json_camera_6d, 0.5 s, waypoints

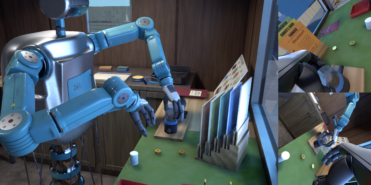R 29 120 930, 38 86 34, 29 -46 84, 50, tips 15 15 124, 21 79 125, 4 80 125. L 147 102 1236, 1 94 33, -53 -28 80, 46, tips 13 -16 124, 21 -78 125, 3 -76 125. Base. Camera 602, -2 -94 -33
{"right": {"position": [0.029, 0.120, 0.930], "rotation": [-0.878, 0.222, 0.424, 0.289, -0.460, 0.839], "gripper": 0.050, "thumb": [0.015, 0.015, 0.124], "index": [0.021, 0.079, 0.125], "middle": [0.004, 0.080, 0.125]}, "left": {"position": [0.147, 0.102, 1.236], "rotation": [-0.845, 0.183, -0.502, -0.534, -0.278, 0.798], "gripper": 0.046, "thumb": [0.013, -0.016, 0.124], "index": [0.021, -0.078, 0.125], "middle": [0.003, -0.076, 0.125]}, "base": [0.000, 0.000, 0.000]}

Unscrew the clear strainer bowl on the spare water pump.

{"right": {"position": [0.028, 0.119, 0.929], "rotation": [-0.878, 0.222, 0.424, 0.289, -0.460, 0.839], "gripper": 0.050, "thumb": [0.015, 0.014, 0.124], "index": [0.021, 0.080, 0.125], "middle": [0.004, 0.080, 0.125]}, "left": {"position": [0.147, 0.102, 1.233], "rotation": [-0.033, 0.329, -0.944, -0.999, 0.007, 0.037], "gripper": 0.032, "thumb": [0.021, -0.046, 0.117], "index": [0.020, -0.060, 0.122], "middle": [0.004, -0.066, 0.123]}, "base": [0.000, 0.000, 0.000]}
